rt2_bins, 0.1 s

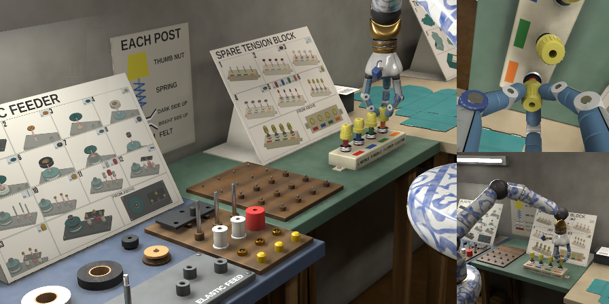R 407 -428 90, 0 0 -100, 90 -43 0, 18, tips 0 -17 146, 13 8 146, -15 10 146. Base. Camera -34 1266 582, 44 -84 -32, -89 -45 -4

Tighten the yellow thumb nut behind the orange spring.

0 128 128 128 128 128 89 249 128 128 128 128 128 128 128 128 128 128 128 128
